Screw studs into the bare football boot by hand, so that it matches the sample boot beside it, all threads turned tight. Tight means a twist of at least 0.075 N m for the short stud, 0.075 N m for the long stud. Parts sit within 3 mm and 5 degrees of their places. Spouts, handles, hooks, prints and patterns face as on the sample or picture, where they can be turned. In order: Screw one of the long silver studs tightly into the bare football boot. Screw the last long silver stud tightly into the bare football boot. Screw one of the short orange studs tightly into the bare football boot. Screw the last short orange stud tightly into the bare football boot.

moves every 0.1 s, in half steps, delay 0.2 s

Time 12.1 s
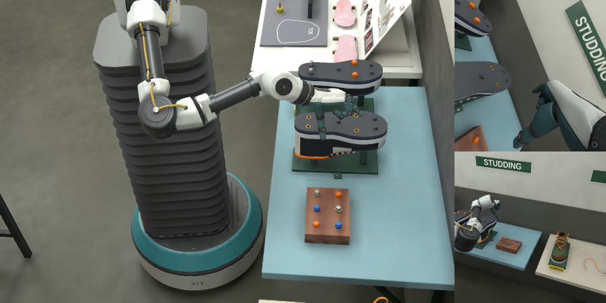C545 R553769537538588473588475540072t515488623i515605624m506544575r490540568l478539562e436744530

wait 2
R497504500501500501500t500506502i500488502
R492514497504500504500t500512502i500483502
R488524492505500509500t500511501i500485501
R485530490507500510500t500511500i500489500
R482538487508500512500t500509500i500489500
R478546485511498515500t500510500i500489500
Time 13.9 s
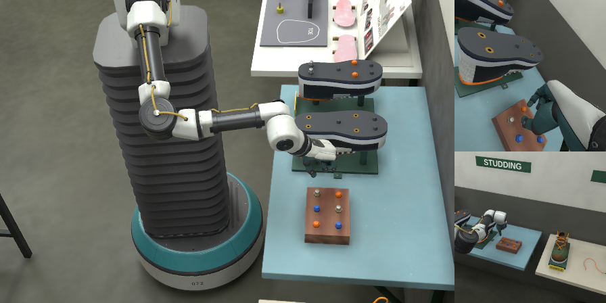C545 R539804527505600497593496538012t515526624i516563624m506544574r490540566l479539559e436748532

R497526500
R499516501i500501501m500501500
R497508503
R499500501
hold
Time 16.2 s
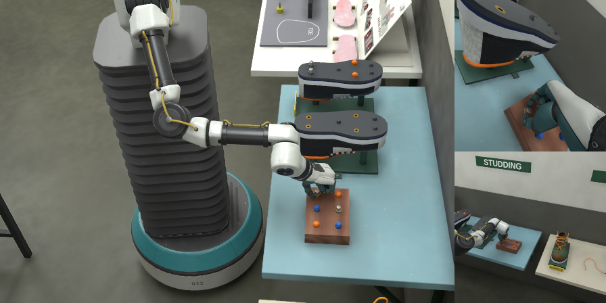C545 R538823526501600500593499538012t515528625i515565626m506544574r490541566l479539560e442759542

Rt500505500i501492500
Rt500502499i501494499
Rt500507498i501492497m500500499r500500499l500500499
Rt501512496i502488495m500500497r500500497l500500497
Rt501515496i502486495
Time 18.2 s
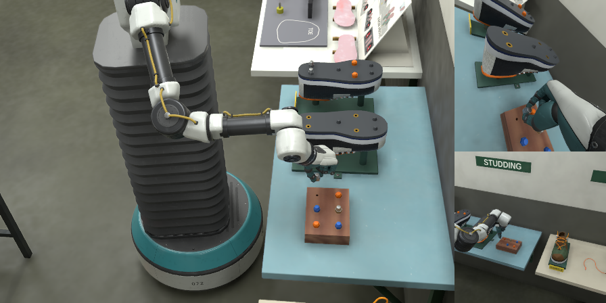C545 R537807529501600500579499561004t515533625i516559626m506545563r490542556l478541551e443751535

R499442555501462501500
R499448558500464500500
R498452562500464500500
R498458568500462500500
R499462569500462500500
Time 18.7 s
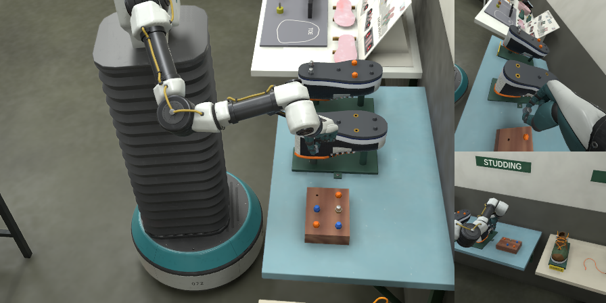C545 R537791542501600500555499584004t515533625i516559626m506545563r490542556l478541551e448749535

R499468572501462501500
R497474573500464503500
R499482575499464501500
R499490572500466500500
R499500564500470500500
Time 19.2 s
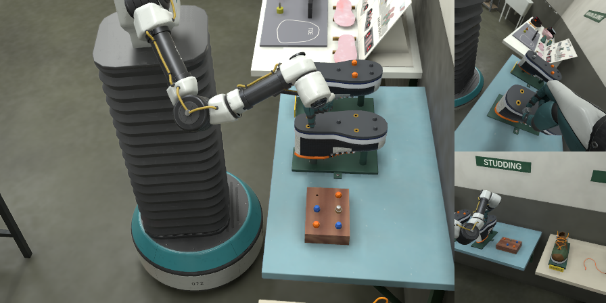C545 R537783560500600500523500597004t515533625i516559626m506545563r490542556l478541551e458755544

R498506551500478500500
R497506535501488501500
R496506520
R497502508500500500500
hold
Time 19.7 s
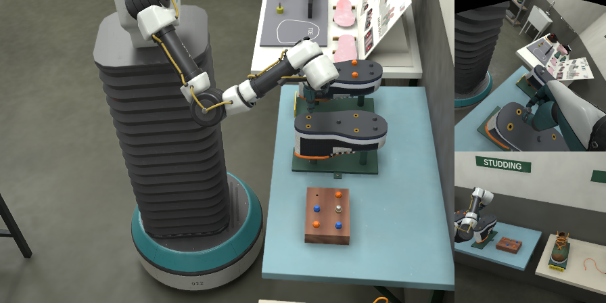C545 R537783575500600500500500600004t515533625i516559626m506545563r490542556l478541551e467762557

hold
Rt502513496m500501499r500501500l500501499
hold
hold
hold
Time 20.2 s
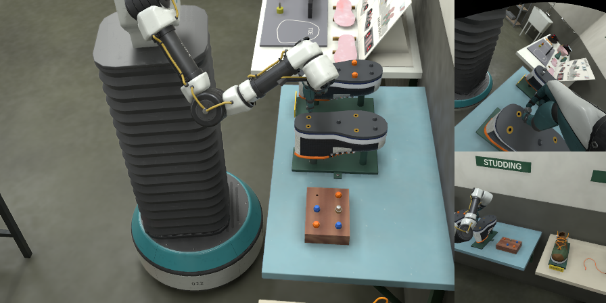C545 R537784576500600501500499600004t515533625i516559626m507545563r490542556l478542551e467763558

hold
R496506501
R496516501
R497520500
R499516501
R499512501
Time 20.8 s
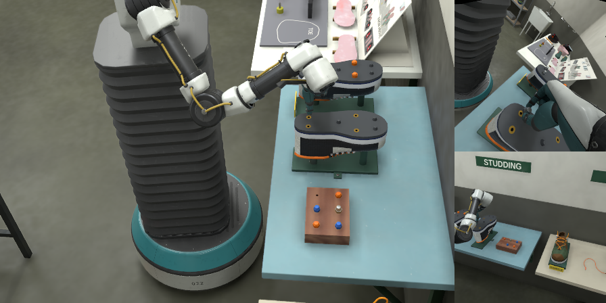C545 R536787575500600501500499600005t515533625i516559626m507546563r490543556l478542551e466763558

R499510501
R499506501
R497504503
R497502503
R499502501
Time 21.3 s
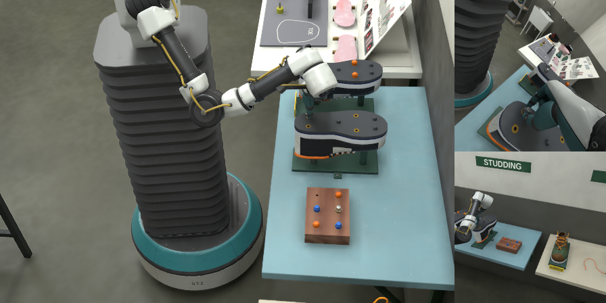C545 R536790575500600501500499600005t515533625i516559626m507546563r490543556l478542551e465765559

hold
hold
R499498501500512500500t502515495i503484494
R499498501500526500500t502519493i503480492
R499500501497546500500t502520493
R499500501497564500500i504480492
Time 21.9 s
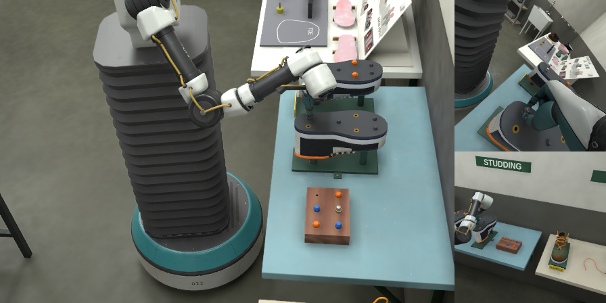C545 R536791575500600501503499600005t515533625i516559626m507546563r490543556l478542551e464765558

R499500499500586500500
R499500499500604500500
R497500500500610500500t504520493
R499500501499608499500
R499500501499602499500
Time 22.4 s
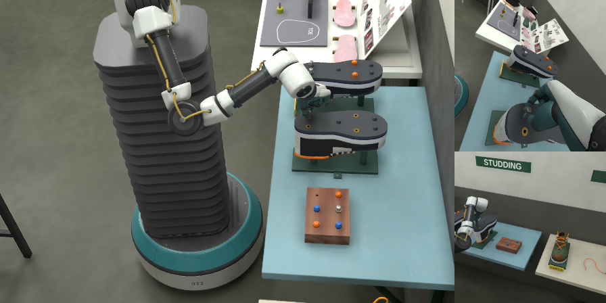C545 R536791575499600500563500578004t514533624i519558626m507546563r490543556l478542551e448766551

R499498501500598500500t506519493i500479491
R499500501499598501500
R499500501499598501500
R496498501499598501500t503520493i503481492
R496498501499602501500
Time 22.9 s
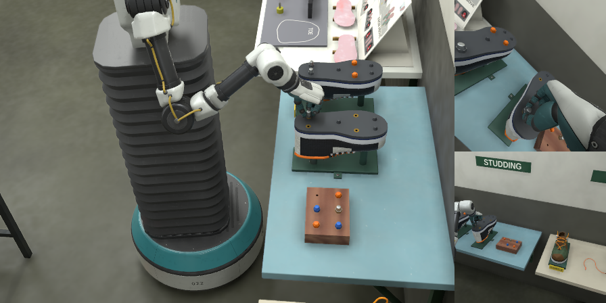C545 R536791575500600501600500497004t517533624i516558626m507545562r490543556l478542551e443781575

R497496503497606503500
R497496503497610503500
R497494503499612501500
R498492504499606501500
R498492504499590501500t500519493i504480492
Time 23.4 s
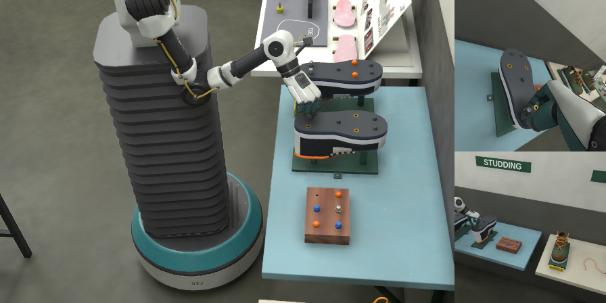C545 R536791574500600501557500418004t518533624i516558626m507545562r490543556l478542551e454782608

R499490501497556500500
R499490501499522499500
R499492501500504500500
hold
hold
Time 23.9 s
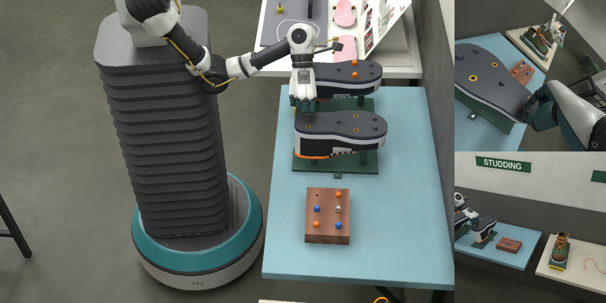C545 R536790575500600499495499400004t516533624i519558626m507545562r490543556l478542551e466777612

R500492503500496500500t502516495i500483493
R500492503501490499500t501506498i500494498
R499492501500478497500t500499500i501501500
R499492501499464499500t500497500i501503500
R497496503500436500500t500495500i500505500
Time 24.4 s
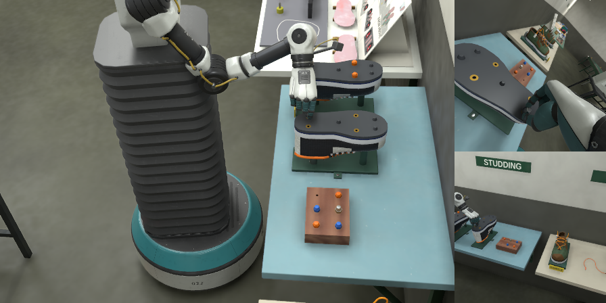C545 R536790575499600500498500400005t516533624i517559626m507545562r490543556l478542551e466777612

R497498503501410501500t500493500i499509500m500499505r500499504l500499501
R499498501500398500500t500496500i498506500m500498507l501498505
R500498500499396499500t499499500i497503499m500498507r500497504l501498504
R499498501499398499500m500500506r500499505l501499506
R500498503500400500500m500500505r500499505
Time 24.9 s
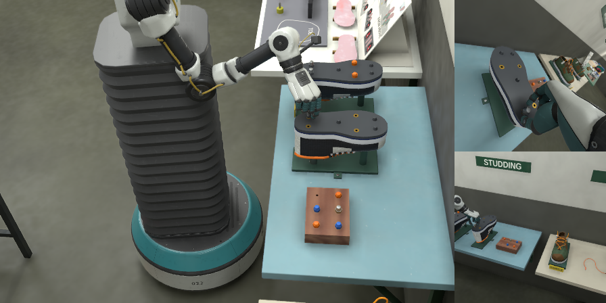C545 R536790575500600500558501418015t516526624i517567626m507544567r490542559l478541552e455782608

R500498503500402500500m500500502r500501503l500499504
R498500504500404500500m500500502r500500502l500500502
R498500504501406501500l500500501
R498498504501404501500
R500498503503404500500
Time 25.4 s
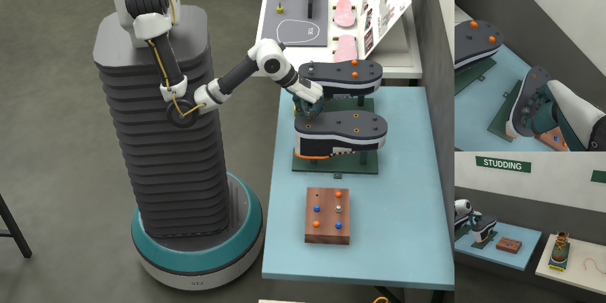C545 R536790574500600499600500495014t515526624i515568625m507543573r490540565l478539559e443781578

R500500503504402502500
R500500500501398501500
R501500501501396501500
R501500501501396501500
R500500503501396501500
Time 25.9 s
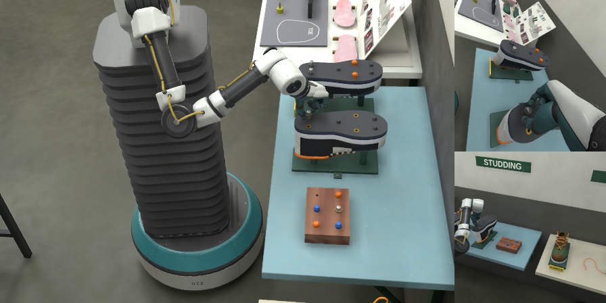C545 R536790575500600499566500575014t515526624i515568625m507543574r490540566l478539560e447767552

R500498503501418501500
R500498503500458500500
R497498500500488500500
hold
hold
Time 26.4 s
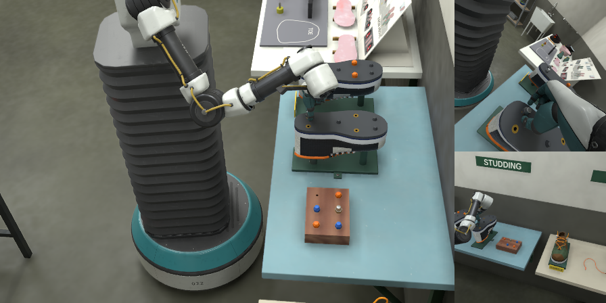C545 R537791575500600500496500600014t515526624i515568625m507543574r490540566l478539560e466765560

R499498501499504501500t500505500i500496500
hold
R498496504500506500500t500505500i500496500
R497496503500508500500t500504500i500496500
R497496500500512500500t500502500i500496500
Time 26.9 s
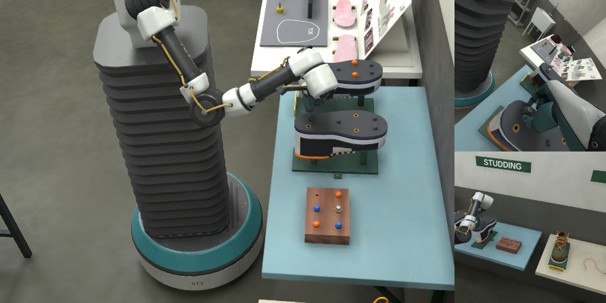C545 R536791575500600500497500600010t515530624i515565625m507543574r490540566l478539560e466765560

R499496501500520500500t500499500i500496500
R499496501499534499500
R499498501499552499500t501507498i501495498m500500499
R499498501500574500500t502514496i502489496m500500497r500500497l501500497
R499498501500592500500t502516495i503486495
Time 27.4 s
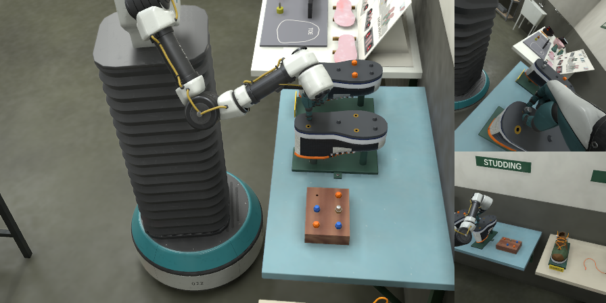C545 R536791575500600500514500599007t515530625i515561626m507543574r490540566l478539560e461765556

R499498501500602500500t502516495i503484494m500500497r500500497
R497496503499604499500i502484494m500500497r500500497l501500498
R498496504499602499500m500500497l501500498
R500498503499600499500m500500497r500500497l500500498
R499498501500598500500m500500497r500501497l500500498
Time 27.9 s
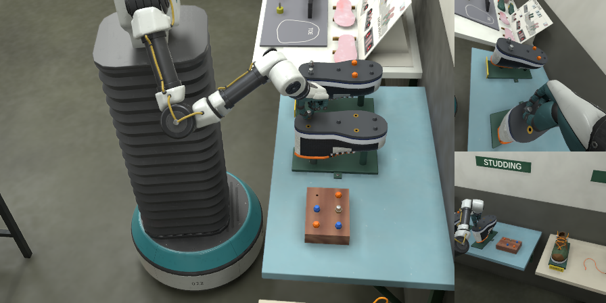C545 R536791575499600500582500558003t515534624i516560625m507544570r490540562l479539556e443769554

R499496501499596501500
R499498501499596501500t501515495m500500497r500501498l500501498
R499498501499598501500
R499498501497600503500m500500497r500501498l500501498
R499498501497602503500
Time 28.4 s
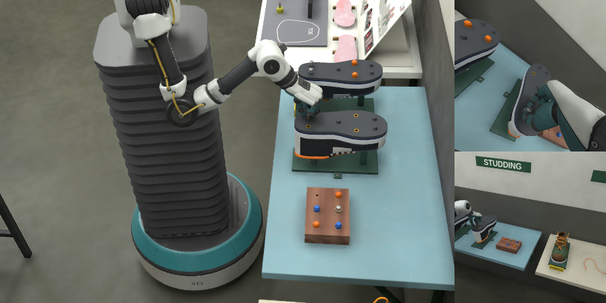C545 R536791575501600501596500472003t516534624i516560625m507544566r490541558l479540553e444783587

R499496501499604501500t500510497i502490497m500501498r500501499l500501499
R499496501499604501500t499506498i501494498r499501499
R499496501499596501500t499507498i501493498
R499496501499580501500t500510497i501491497r500501500
R497496503499552501500t501512497i502490497r500501500
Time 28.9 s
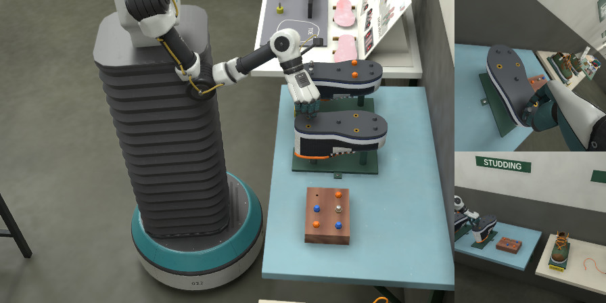C545 R536791575500600501535501406004t515533624i516560625m507545562r490542556l478541551e458780611

R497496503500524500500t501510497i501492497
Rt501508498i501493498
Rt500507498i500494498m500500501
hold
R499496501500496500500t500503499i500497499
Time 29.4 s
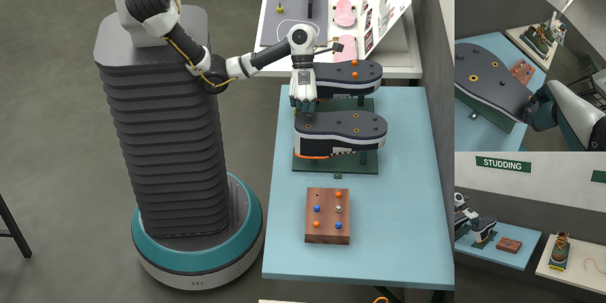C545 R536791575500600500495500400004t515533624i516560625m507545562r490543556l478541551e466777612

R499496501500494500500t500499500i501500500m500500499
R497494500500484500500t500498500i500502500
R499494501499472499500t500496500i500504500
R497496503499448499500t500496500i500504500
R497496503500418500500
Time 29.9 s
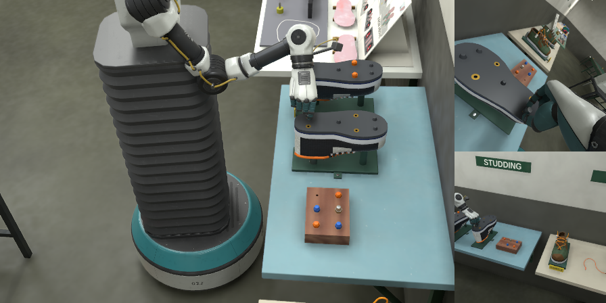C545 R536791575500600501501501400007t515531624i516561625m507545562r490543556l478541551e465777612

R499494501500402500500t500498500i499502500m500499505r500498503l500500503
R499496501500396500500m500499506r500497504l500499503
R499498501500398500500i499502500m499500506r500500505l501498506
R499496501499398499500m499500504r500500503
R500496503501400499500r500500502l500500503
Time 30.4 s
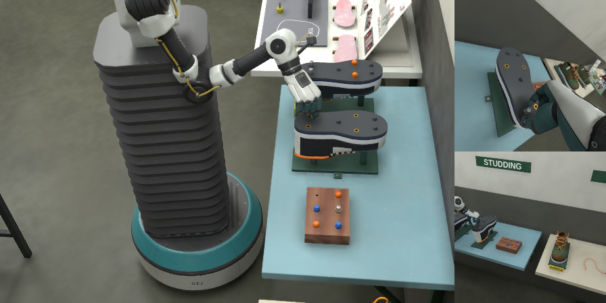C545 R536791575499600500566501425013t515527624i515566625m507544566r490541559l478541553e453783606

R500496503501402499500m500500502r500500502l500500502
R500496503500404500500m500500502r500500502
R498498504501406501500m500500502r500500502
R498498504501406501500m500500502r500500502l501500501
R500498503503402500500m500500502
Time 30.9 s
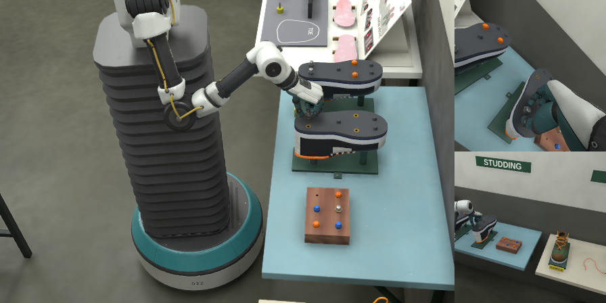C545 R536790574500600499600500506014t515527624i515568625m506543571r490541563l478539559e442780572

R501498501503398500500m500500502r500499501
R503498500501398501500m500500502r500499501
R501498501501396501500
R501498501501394501500m500501501
R500498503501404501500
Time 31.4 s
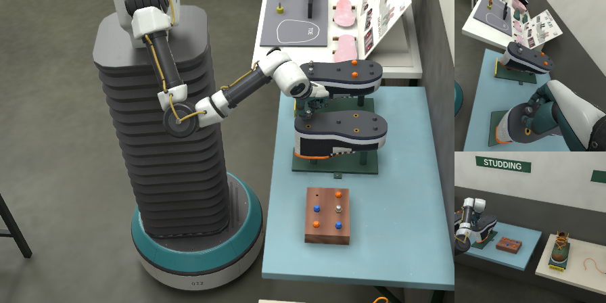C545 R536791575500600499557501582014t515527624i515568625m506543573r490540566l479539559e449766552

R500498503500442500500
R499498501500480500500
hold
R496496501500500500500
Rt500505500i500496500
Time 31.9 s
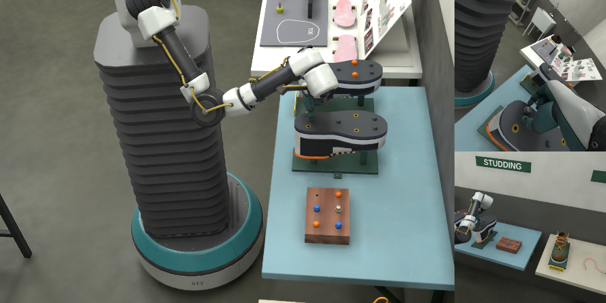C545 R536791575500600500496500600014t515527624i515568625m506544574r490540566l479539559e465765560

R500496503500502500500
R500496503500504500500t500505500i500496500
R499498501499506501500t500504500i500496500
R499498501499508501500t500499500i501496500
R499496501500514500500t500499500i500495500
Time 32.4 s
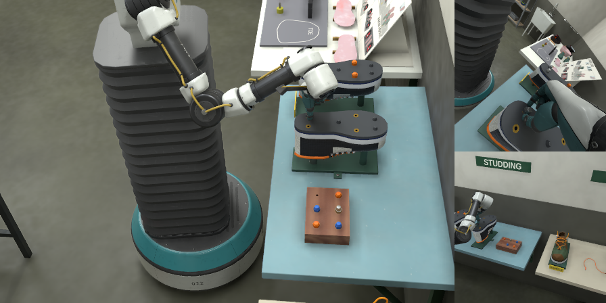C545 R536791575500600500497500600008t515531624i515564625m506544574r490540566l479539559e465765559

R497496503500520500500i500495500
R499496501499536499500t500504499i500497499
R499498501499554499500t501511497i501492497m500500498r500500498l500500498
R499498499500578500500t502516495i503487494m500500497r500500497
R497498500500594500500t502516495i503485494m500500497r500500497l501500497
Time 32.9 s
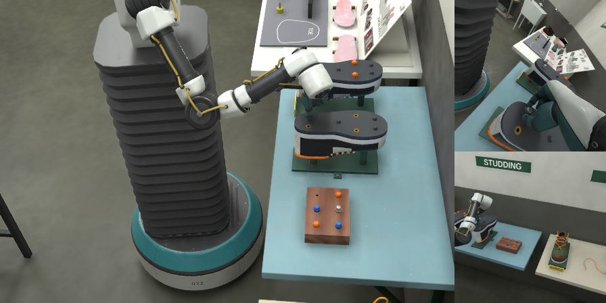C545 R536791575500600500515500599006t515531624i516560626m506544574r490540566l479539559e461765557

R499496501499602499500i503484494m500500497r500500497
R499496501499602499500m500500497r500500497l501500498
R500496503500602497500m500500497r500500497l500500498
R500496503499600499500m500500497r500500497l500500498
R499496501500598500500
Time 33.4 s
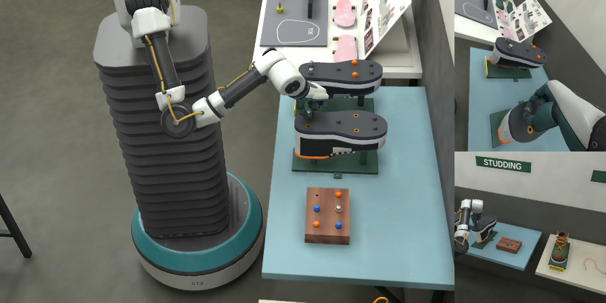C545 R536791575499600500583501556003t515534624i517560625m506544570r490540561l479539556e443770554

R499496501500596500500m500500497r500501498l500501498
R499498501499596501500
R499498501497598503500i501484494m500500497r500501498l500501498
R500496503497600503500
R500496503499602501500
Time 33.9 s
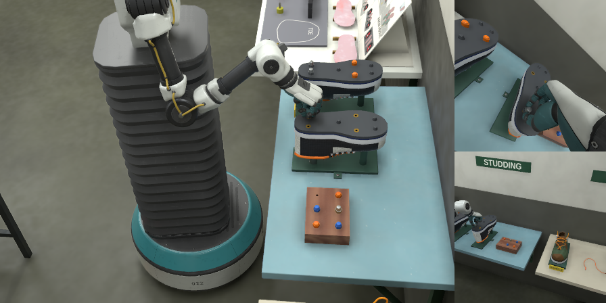C545 R536791574501600501596500471003t515534624i517560625m507544565r490541558l479540553e444783587

R499496501499604501500m500501499r499501499l500501499
R499496501499604501500
R499496501499594501500
R499496501499578501500r500502500
R499496501499550501500
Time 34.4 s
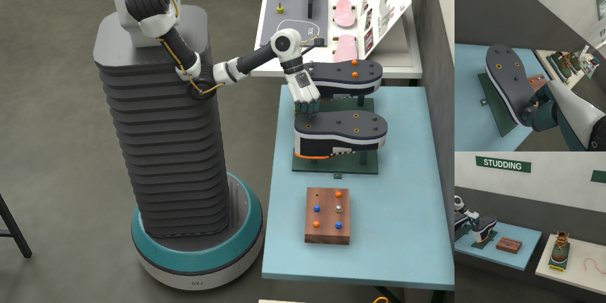C545 R536791575500600501534501406004t516533624i516560625m507545563r490542556l478542551e458780611

hold
R496496501500504500500
hold
Rt501514495i502486495
R499496501500496500500t500506498i501494498
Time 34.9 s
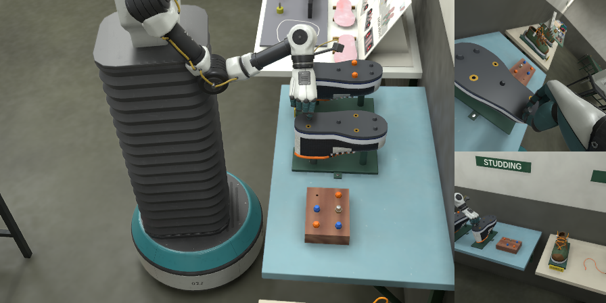C545 R536791575500600500495500400004t515533624i516559625m507545563r490543556l478542551e466777612

R499494501500492500500t500499500i500501500
R499494501499482499500t500498500i500503500
R497494503499470499500t500496500i500504500
R497496503500446500500i500504500
R499496501500418500500t500497500m500500501r500499501l500500501
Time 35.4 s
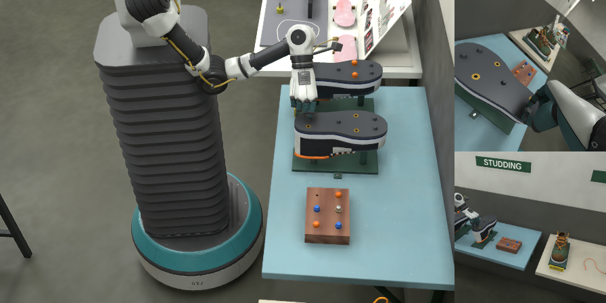C545 R536791575500600500502500400007t516531624i516561625m507545563r490543556l478542551e465777612

R499496501500402500500i499503500m500499505r500498503l500498504
R499496501500396500500m500500506r500497504l500499503
R499496501501396499500r500498506l501498505
R500496503501398499500t499499500m499501504l501500503
R500496503500402500500m500500502r500500504l500500503
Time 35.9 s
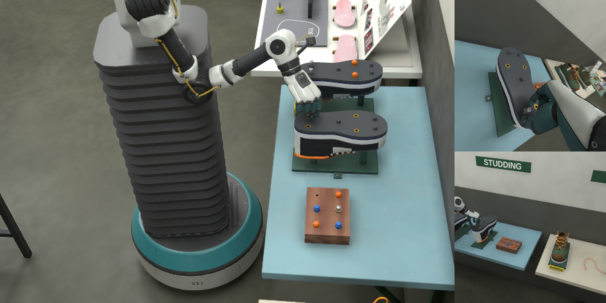C545 R536791575499600500568501426013t516527624i515567625m507544567r490541559l478540554e452783606

R500496503500404500500m500500502l500500502
R500496503501404499500m500500502r500500502
R498498504503404500500
R498498504501406501500m500500502r500500501l501500501
R500498503501402501500
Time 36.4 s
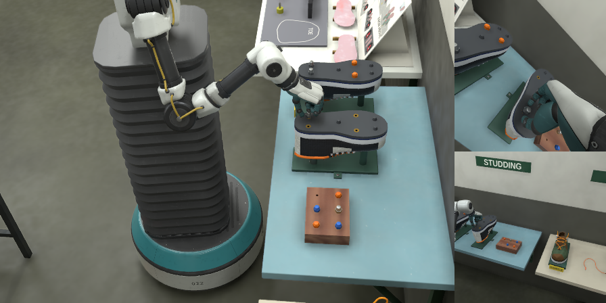C545 R536790575500600499600500508014t515526624i515567625m507545571r490540565l478540558e442779572

R501498501501398501500m500499501
R501498501503396500500m500499501
R501498501503396500500
R500498500501396501500m500500501
R500498503500408500500
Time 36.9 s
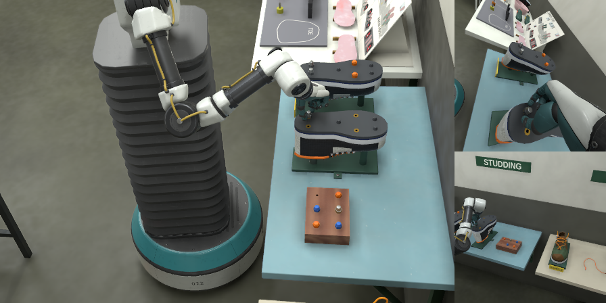C545 R536791575500600499555501584014t515526624i515567625m507544573r490540566l479540559e450766552

R500498503500446500500
hold
R497496500
R496496501500500500500
hold
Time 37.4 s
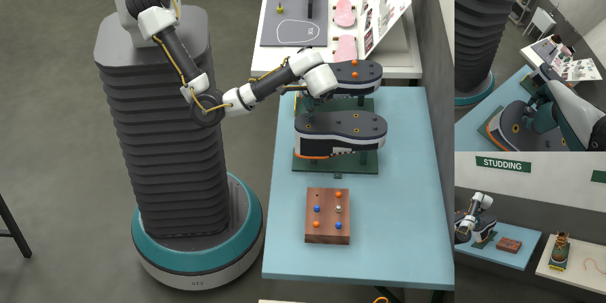C545 R536791575500600500496500600014t515526624i515567625m507544574r490540566l479540559e465765560

hold
R500498503500502500500t500504500i500496500
R500498503500504500500
R499496501499506501500t500504500i500496500
R499496501499508501500t500504500i500496500
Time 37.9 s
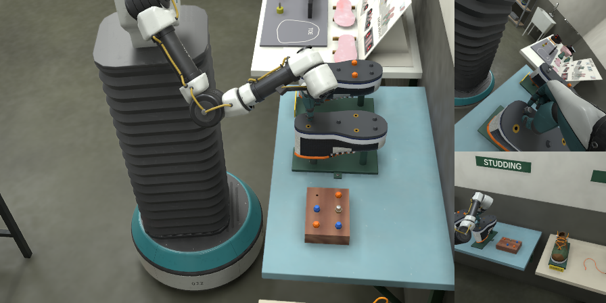C545 R536791575500600500497500600011t515528624i515565625m507544574r490540566l479540559e465765560

R499496501500512500500i500496500
R499496501500518500500t500504500i500496500
R499496501500534500500t501500500i500499500
R499498501500552500500t501506498i501494498m500500499r500500499
R499498501500576500500t501513496i502487496m500500497r500500497l500500497
